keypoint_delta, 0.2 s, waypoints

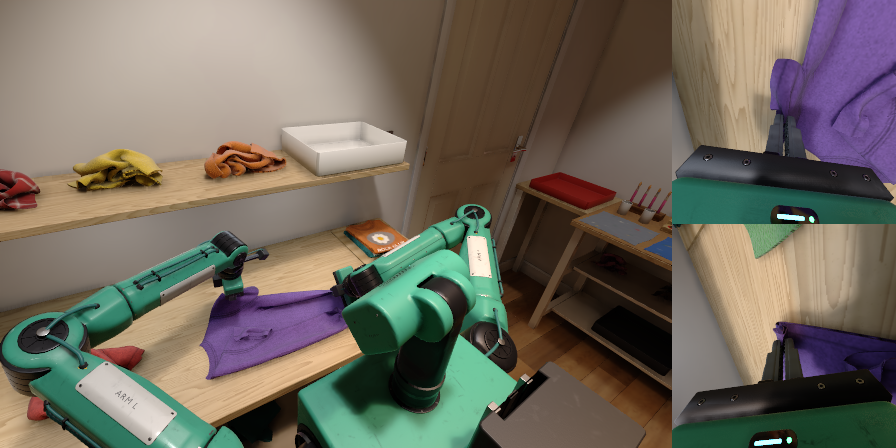R 44 725 816, -36 72 60, 38 70 -61, 4. L -253 678 724, -12 95 27, 39 30 -87, 4. Base. Camera 757, 3 51 86, 100 -7 0

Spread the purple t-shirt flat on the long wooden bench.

R500500500499497503502503497 L517494466491496515487489521 B500500500
